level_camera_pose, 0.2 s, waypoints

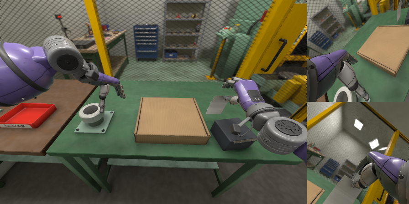R 291 253 381, 2 55 84, -1 -84 55, 29, tips 14 22 126, 21 66 126, 4 65 126, -12 65 122. L -160 288 354, -2 100 -9, -45 -9 -89, 96, tips 15 12 123, 21 -104 125, 4 -107 125, -12 -107 122. Base. Head 0 39. Camera 461, 0 63 78, 100 0 0
R573563345502555584499416555029t500500500i500500500m500500500r500500500 L460572339498600491455491411096t500500500i500500500m500500500r500500500 B500500500 E500500

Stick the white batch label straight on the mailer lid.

R564564346503555584500416555028t501501500i500499500r500500499 Li500498500m500499501
